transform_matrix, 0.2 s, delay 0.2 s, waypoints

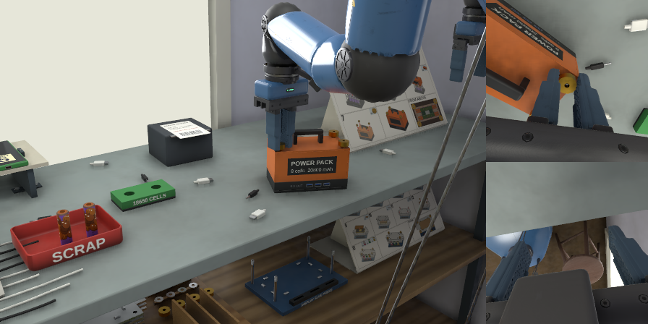R 351 -443 188, 0 0 -100, 0 -100 0, 94. L 421 92 106, 0 0 -100, 5 100 0, 20. Base. Camera -272 706 417, 75 -56 -36, -60 -80 0
right matrix: 1.000 0.001 0.000 0.351 0.001 -1.000 -0.001 -0.443 0.000 0.001 -1.000 0.188; gripper: 0.094
left matrix: -0.999 0.048 0.000 0.421 0.048 0.999 0.004 0.092 0.001 0.004 -1.000 0.106; gripper: 0.020
base: 0.000 0.000 0.000

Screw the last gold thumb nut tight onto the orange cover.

left matrix: -0.567 0.824 -0.002 0.421 0.824 0.567 0.003 0.092 0.003 0.000 -1.000 0.104; gripper: 0.012
